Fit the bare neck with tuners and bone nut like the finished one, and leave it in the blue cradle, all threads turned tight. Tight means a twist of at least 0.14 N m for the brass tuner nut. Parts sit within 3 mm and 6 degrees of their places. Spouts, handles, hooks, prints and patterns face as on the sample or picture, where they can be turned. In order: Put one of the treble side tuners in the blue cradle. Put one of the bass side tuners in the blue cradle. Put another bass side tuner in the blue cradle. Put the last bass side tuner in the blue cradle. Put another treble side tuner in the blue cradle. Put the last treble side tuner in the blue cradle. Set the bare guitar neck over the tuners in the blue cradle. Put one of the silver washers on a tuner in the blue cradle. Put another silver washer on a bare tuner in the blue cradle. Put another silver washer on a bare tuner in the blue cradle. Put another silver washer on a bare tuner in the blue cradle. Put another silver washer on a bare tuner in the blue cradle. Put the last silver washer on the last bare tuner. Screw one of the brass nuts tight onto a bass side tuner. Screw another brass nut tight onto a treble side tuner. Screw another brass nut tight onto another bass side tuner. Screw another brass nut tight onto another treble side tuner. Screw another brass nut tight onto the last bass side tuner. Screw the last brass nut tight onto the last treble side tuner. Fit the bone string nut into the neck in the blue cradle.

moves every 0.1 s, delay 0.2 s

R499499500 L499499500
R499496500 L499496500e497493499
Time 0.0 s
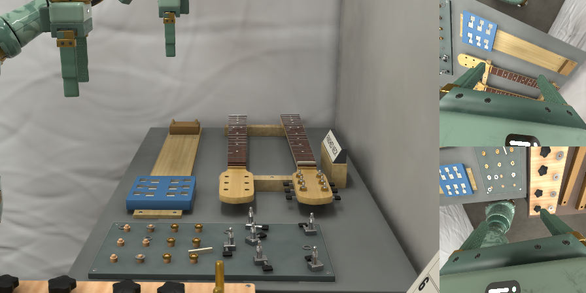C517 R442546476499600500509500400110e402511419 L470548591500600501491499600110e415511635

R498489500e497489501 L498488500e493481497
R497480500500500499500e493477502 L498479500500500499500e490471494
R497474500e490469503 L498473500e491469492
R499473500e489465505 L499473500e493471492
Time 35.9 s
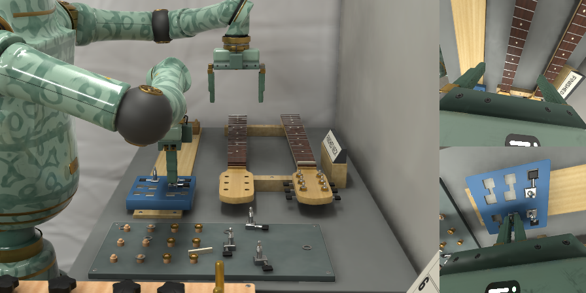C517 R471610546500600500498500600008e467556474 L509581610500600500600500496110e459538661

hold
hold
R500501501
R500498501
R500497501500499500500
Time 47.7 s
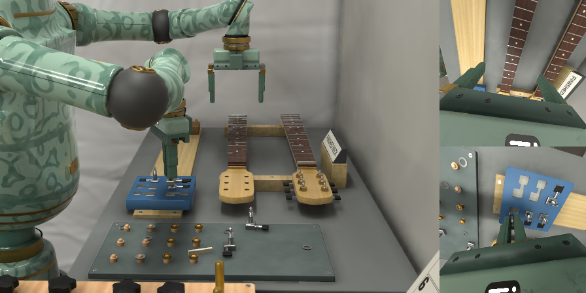C517 R471605536500600500460500592008e467547464 L509581610500600500600500496110e459538661

hold
hold
hold
hold
R500500499
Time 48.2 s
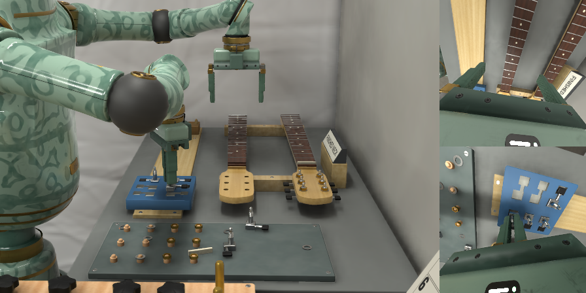C517 R471607536500600501460499592008e467548464 L509581610500600500600500496110e459538661

hold
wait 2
R499501500
R498504500500499500500
R499508500
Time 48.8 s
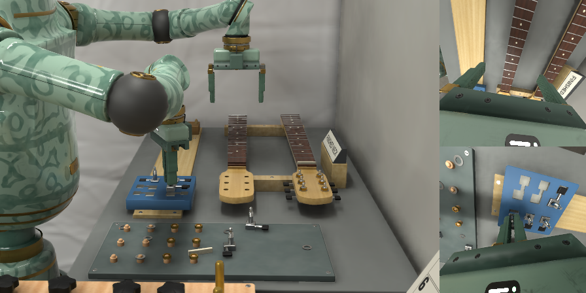C517 R471607536500600501460499592008e467549463 L509581610500600500600500496110e459538661

R499510500
R499508500
hold
hold
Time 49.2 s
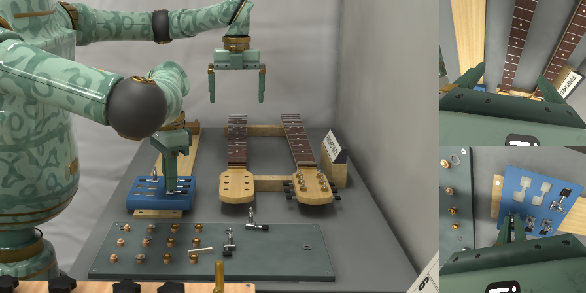C517 R471611536500600500459499591008e466550464 L509581610500600500600500496110e459538661

R500499500500500500514
hold
hold
hold
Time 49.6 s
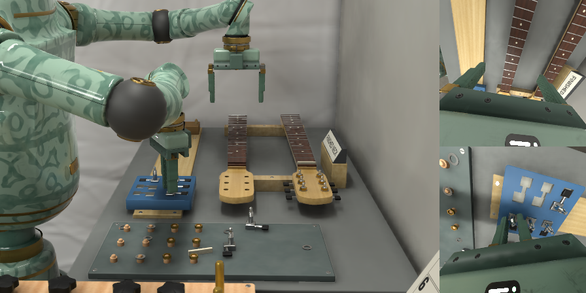C517 R471611536500600501459499591022e466551464 L509581610500600500600500496110e459538661

R500497500
R500482499
R503469497500502500508
R516474487500508500500
R531488476500515500500
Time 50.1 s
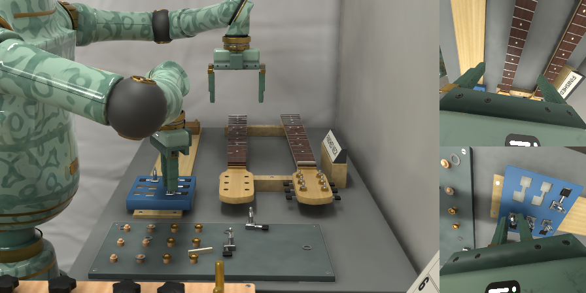C517 R471608536500600501459499591022e466549463 L509581610500600500600500496110e459538661

R539498470500519500500
R540502469500519500500
R540503469500519500500
R540503469500520500500
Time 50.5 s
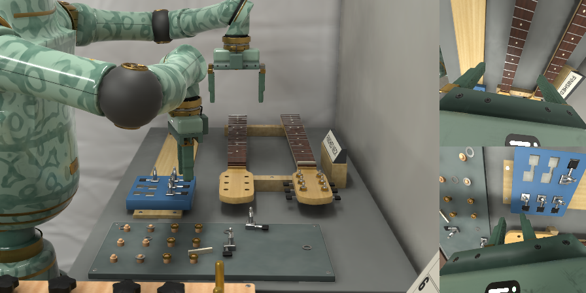C517 R482602528500600501476499597030e465544457 L509581610500600500600500496110e459538661

R540503469499520500500
R540503470499519500500
R536505473500517499500
R530507477500515499500
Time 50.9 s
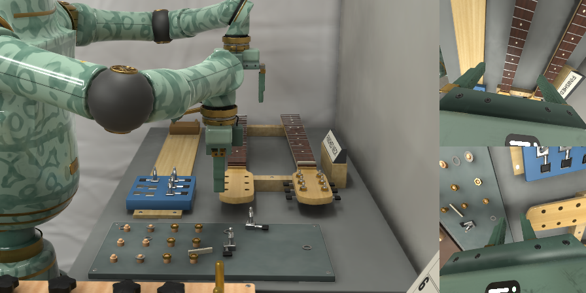C517 R499603515499600500505500600030e462544452 L509581610500600500600500496110e459538661

R518505485500509499500
hold
hold
hold
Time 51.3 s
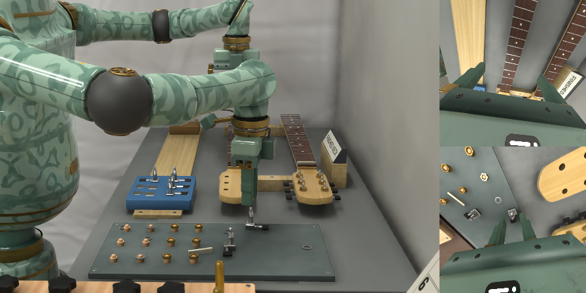C517 R511606505499600501525500597030e462545452 L509581610500600500600500496110e459538661

hold
hold
R500500501
hold
hold
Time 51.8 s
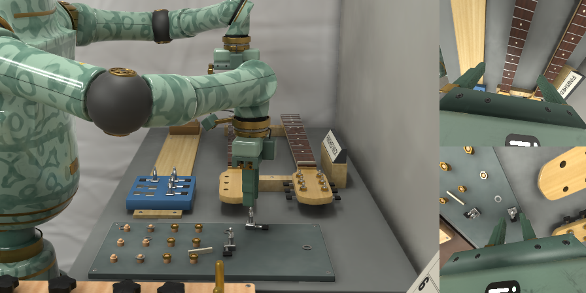C517 R511606505500600501525500597030e462545452 L509581610500600500600500496110e459538661

hold
R499507500
R499515500
R499520500
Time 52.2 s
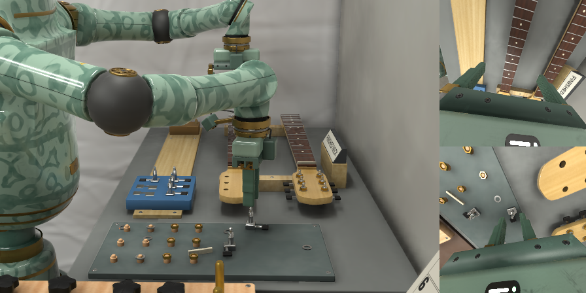C517 R511606505500600501525499597030e462545452 L509581610500600500600500496110e459538661

R500519500
R500513500
R500506500
R499502500
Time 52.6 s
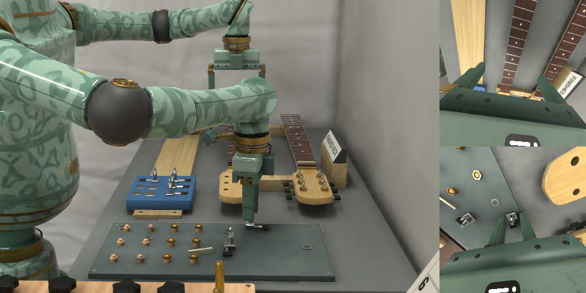C517 R511614505500600501525500597030e462549453 L509581610500600500600500496110e459538661

hold
hold
R500499500500501500470
hold
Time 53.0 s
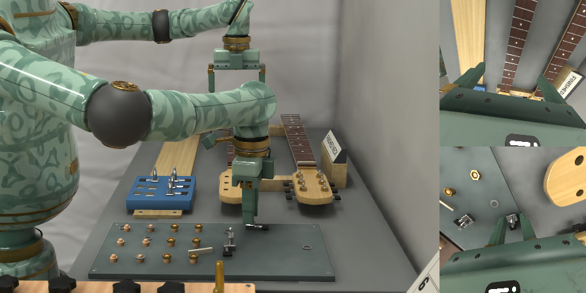C517 R511615506500600501525499597030e461550453 L509581610500600500600500496110e459538661

hold
hold
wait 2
R499490500
R499481500
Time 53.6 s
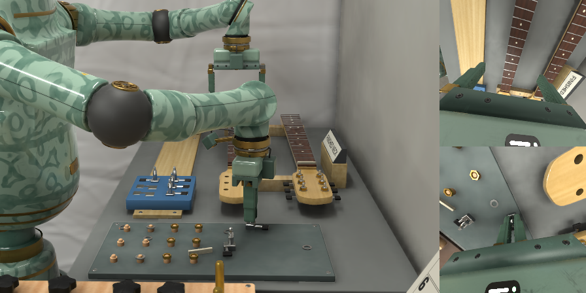C517 R511615506500600501526500597008e462550453 L509581610500600500600500496110e459538661

R500476500
R500478500499496500500
R500486500499476500500
R499494500500455501500
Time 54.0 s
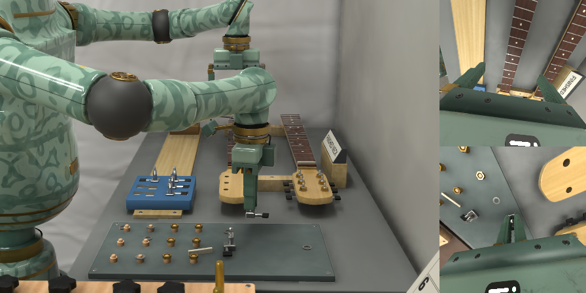C517 R511608506500600500525500597008e462547452 L509581610500600500600500496110e459538661

R499498500500445501500e501493500
R499499500500442500500
R499500500500442500500
R500500500500442500500
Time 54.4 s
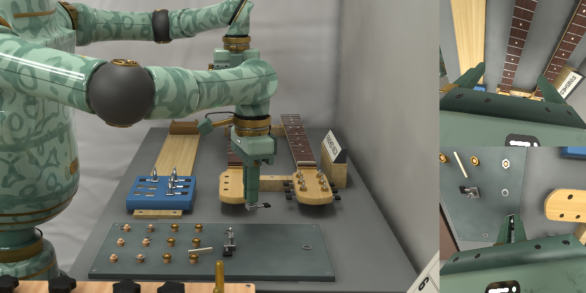C517 R511605506499600500464500593008e463542452 L509581610500600500600500496110e459538661

R500499500501442500500
R500499500501442500500
R499499499500442500500
R499499500500441500500
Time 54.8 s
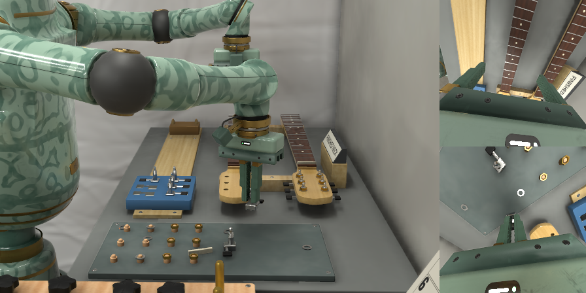C517 R511605506500600500407499536008e463538453 L509581610500600500600500496110e459538661

R499499500500442500500
R498499502500444500500
R485497512500458500500
R471495523500474500500
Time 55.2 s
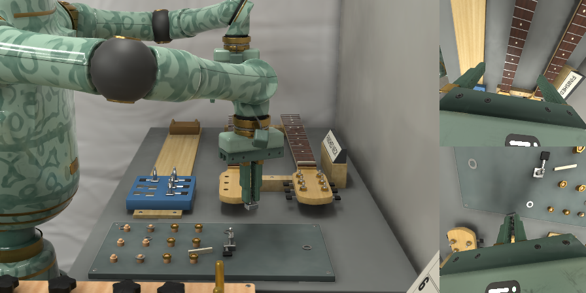C517 R511605505500600500411500455008e464534453 L509581610500600500600500496110e459538661

R462493530500482500500
R458493533500482500500
R457493534500481501500
R457494534500481501500
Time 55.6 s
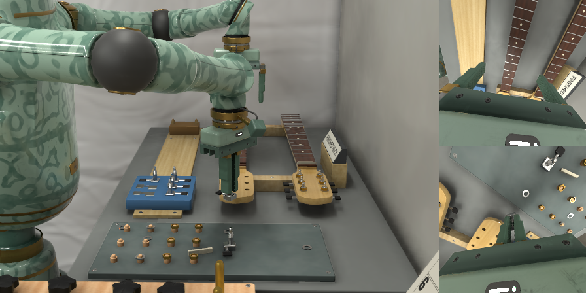C517 R499603515500600500435500424008e464531453 L509581610500600500600500496110e459538661

R457493534500482501500
R457493534500482500500
R457493535500482500500e509499524
R458494534500482501500
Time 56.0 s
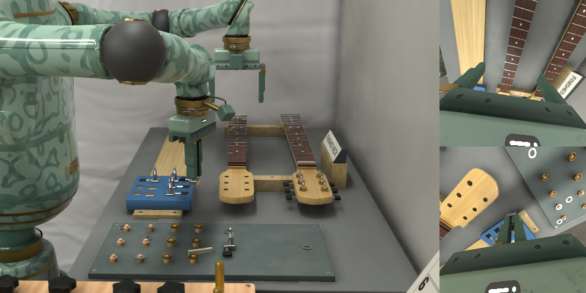C517 R482601529500600500458500409008e467529459 L509581610500600500600500496110e459538661

R460499532501483501500
R465507528501484501500
R476518519500490500500
R489525508500495500500
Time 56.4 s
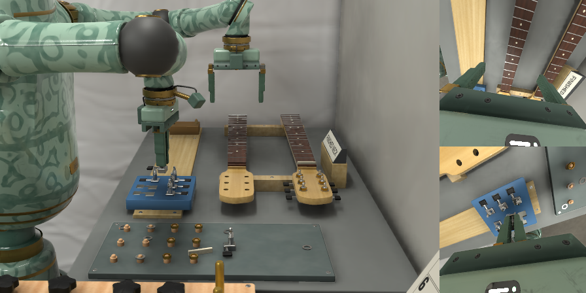C517 R465600543499600500483500402008e471528471 L509581610500600500600500496110e459538661

R497518502
R499507500
hold
hold
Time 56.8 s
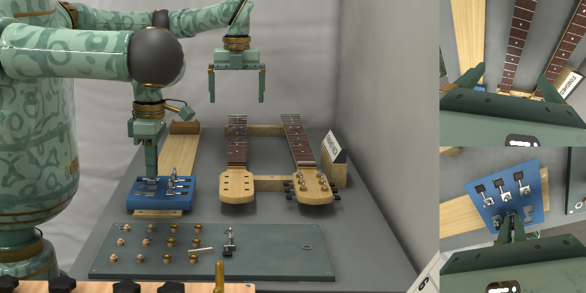C517 R461607547499600500490500401008e472533477 L509581610500600500600500496110e459538661

R500501500
R501503499500501500500
R501505499
R500506499
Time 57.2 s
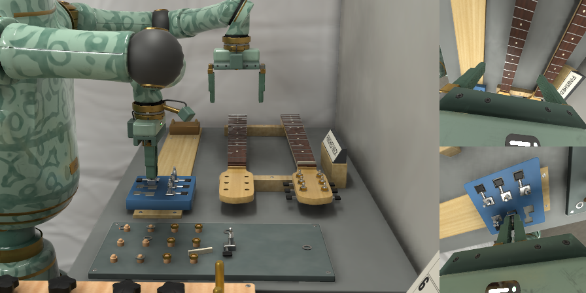C517 R460608547499600500490500401008e472534477 L509581610500600500600500496110e459538661

R499507500
R499507500
hold
hold
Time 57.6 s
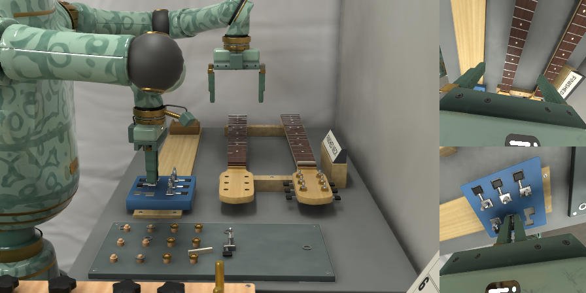C517 R461611546499600500489500401008e472535477 L509581610500600500600500496110e459538661

hold
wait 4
R500500499500500500514
hold
hold
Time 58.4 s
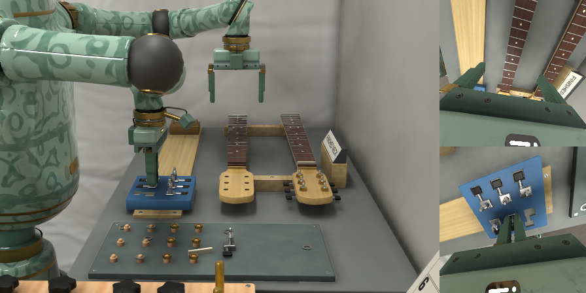C517 R461611546499600500489500401008e472536477 L509581610500600500600500496110e459538661

R499499500
R499490500
R499475500
R506470490500498500508
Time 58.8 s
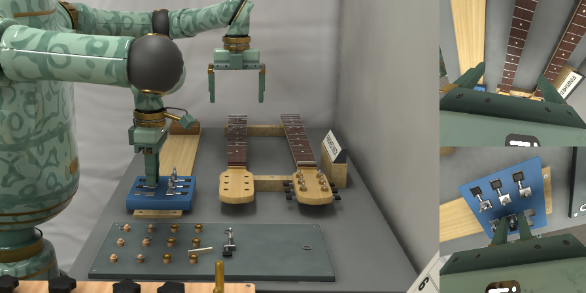C517 R461611546499600500489500401022e472536477 L509581610500600500600500496110e459538661

R517479474500495500500
R525491460500493500500e489490458
R529498454500492500500
R529500454500492500500
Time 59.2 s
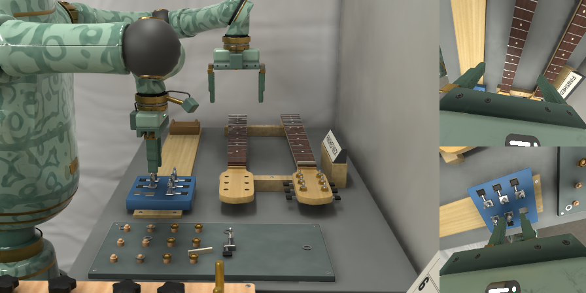C517 R464602542499600500492500400030e471529471 L509581611500600500600500496110e459538661

R529501455499492500500
R529502455499491500500
R529503454499491500500
R529502454500492499500
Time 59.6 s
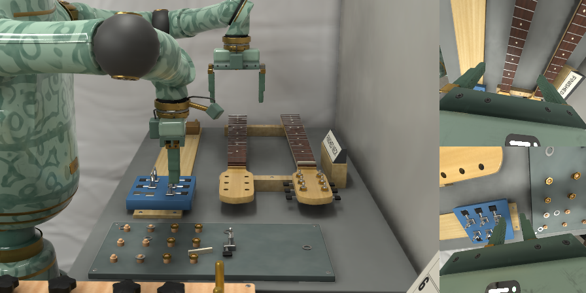C517 R476602523499600501504501400030e464526454 L509581610500600500600500496110e459538661

R529502454500492499500
R529503454499492500500
R529503455499492500500
R528503458499492500500
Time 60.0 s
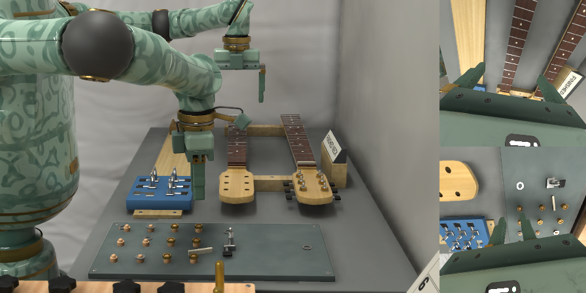C517 R488603504499600501516501401030e456525442 L509581610500600500600500496110e459538661

R524505463500493499500
R516505474500495499500
R507503487
R502500497499499500500
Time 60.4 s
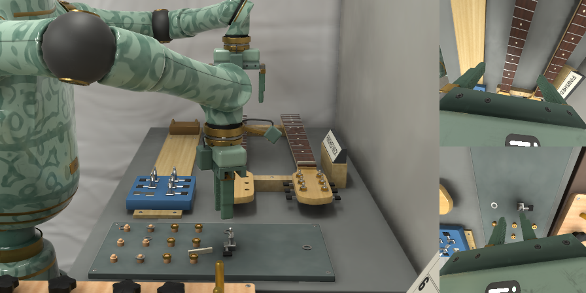C517 R500605486499600500527501404030e452525437 L509581610500600500600500496110e459538661

hold
hold
R499507501
R499515501
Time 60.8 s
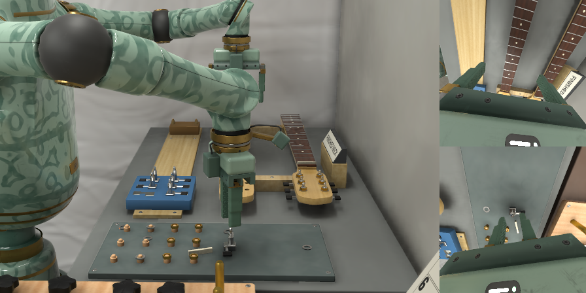C517 R502606483499600500529500404030e452525437 L509581610500600500600500496110e459538661

R499520501
R500520500
R500513500
R499506500
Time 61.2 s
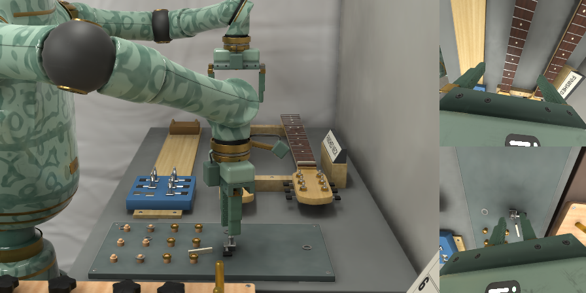C517 R501611483499600500529500404030e453528437 L509581610500600500600500496110e459538661

R499502500
hold
hold
R500499500500500500470
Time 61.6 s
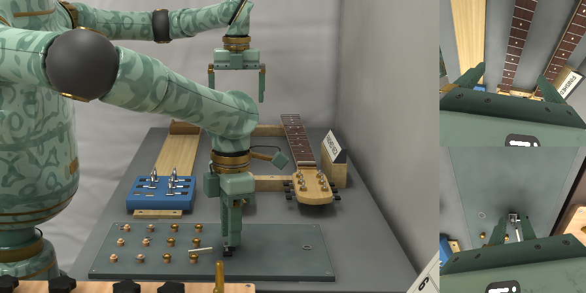C517 R501615483499600500529500404030e453530438 L509581610500600500600500496110e459538661

hold
hold
hold
hold
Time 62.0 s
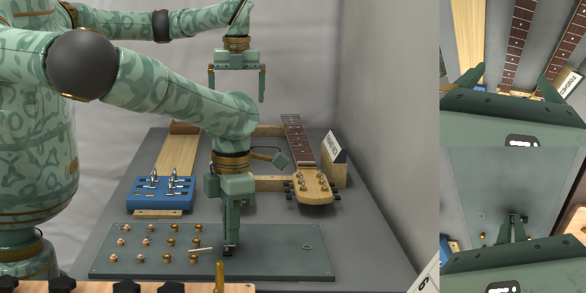C517 R502615483499600500529500404008e453530438 L509581610500600500600500496110e459538661

hold
R499490500
R499481500
R499476500
R499478501500504500500
R500486501500523500500
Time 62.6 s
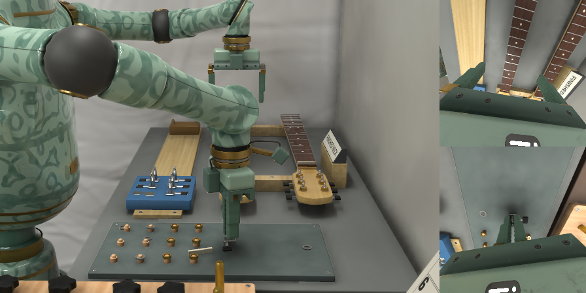C517 R501611483499600500529500404008e453528437 L509581610500600500600500496110e459538661

R500494500500544500500
R500499499500556500500
R498499502500556500500
R487498515500541500500
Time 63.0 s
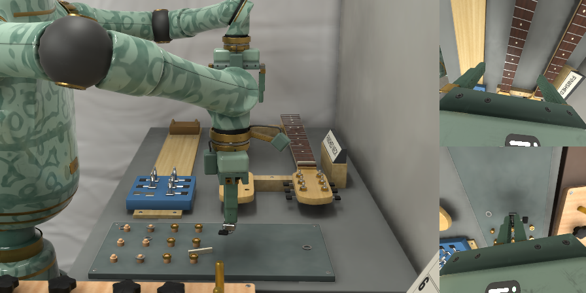C517 R502605483499600500498500400008e452526436 L509581610500600500600500496110e459538661

R476495530500526499500
R469494540500519499500
R466493543501519500500
R465494544501519501500
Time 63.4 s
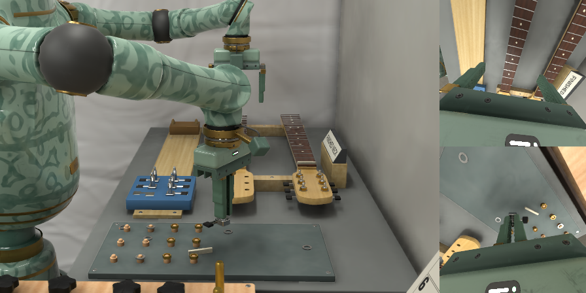C517 R497604489500600500441500419008e452528436 L509581610500600500600500496110e459538661

R465493544500519501500
R465493545500519501500
R465493545501519500500
R465493544501520500500
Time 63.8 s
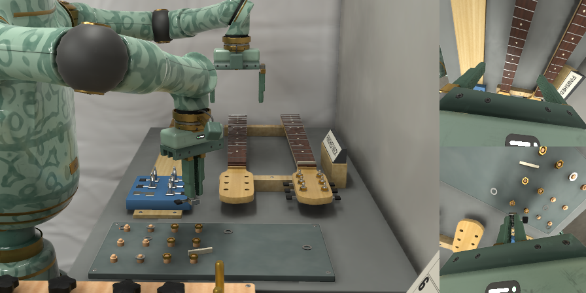C517 R483602507500600500422500438008e457528442 L509581610500600500600500496110e459538661

R465494543500520500500
R467500541500518500500
R471506537501516500500
R480517525501511501500
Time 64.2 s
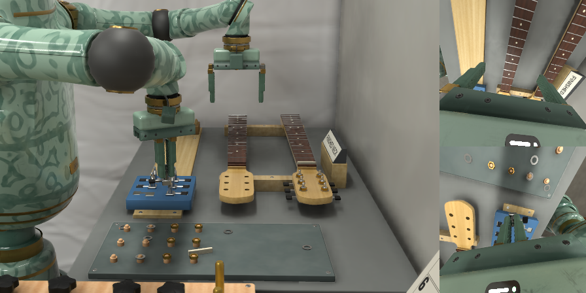C517 R469599525500600500408500462008e465531454 L509581610500600500600500496110e459538661

R491525512
R497520503500502500500
hold
hold
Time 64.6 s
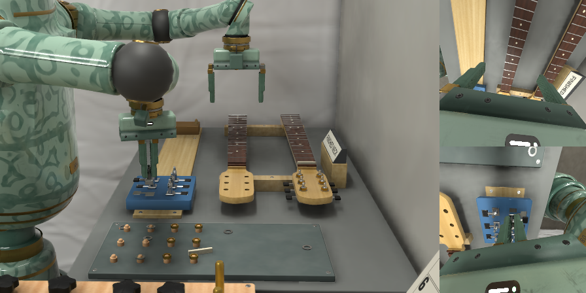C517 R460605537499600500403499477008e469538465 L509581610500600500600500496110e459538661

hold
R500501499
R501504499500501500500
R500506499
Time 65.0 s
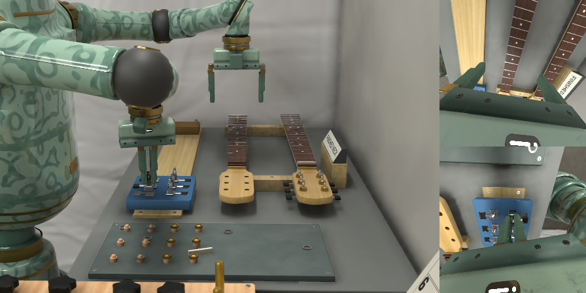C517 R460607537499600500402499478008e469539466 L509581610500600500600500496110e459538661

R500506500
R500506500
R500506500
R499504499
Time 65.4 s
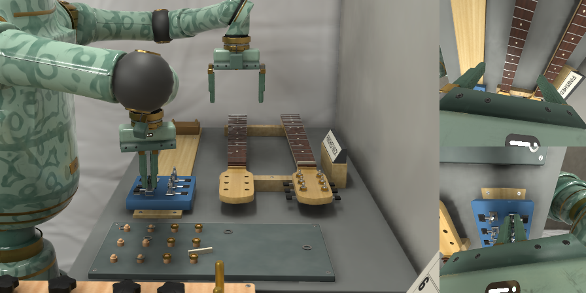C517 R460610537499600500402499479008e469541466 L509581610500600500600500496110e459538661

hold
hold
R499500500500500500514
hold
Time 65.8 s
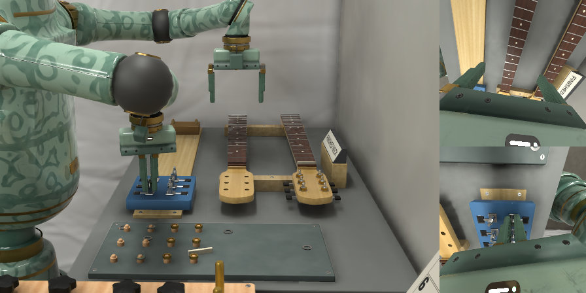C517 R460611536499600500402499479008e468542466 L509581610500600500600500496110e459538661

R500499500
R500499500
R500496500 L500501500500500500475
R499482500 L500512500
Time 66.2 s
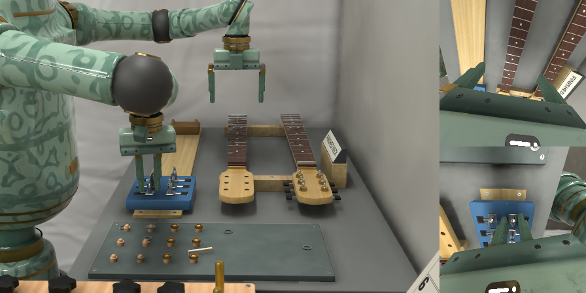C517 R460611536499600500402499479022e468542466 L509581610500600500600500496110e459538661

R499465500500499500500 L500524500
R498453497500496500500 L500535500
R496451495500492500504 L500539500
R493463491500487500500 L500537500501500500500
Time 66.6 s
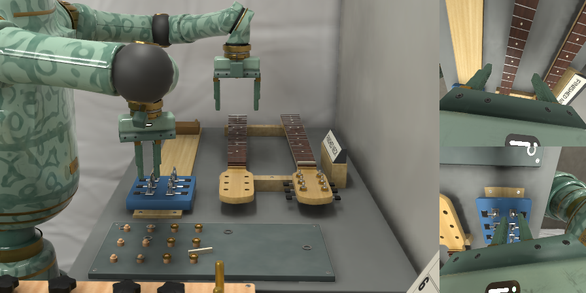C517 R460602536500600500403500478022e469537465 L509588610500600500600500496085e458541661

R492477488500483500500 L500530500
R491488486500480500500 L500518500
R491493486499480501500
R490497487499480501500
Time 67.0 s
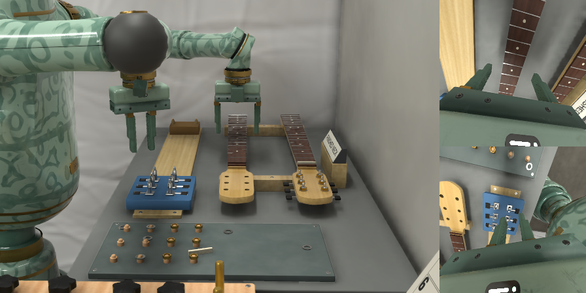C517 R458588532500600501409500459026e467526461 L509602610500600501600500496085e457549659

R490499487500480500500e494497488
R490500487500480500500e494498488
R490500487500481500500e494497488
R491500487500481500500e493495488
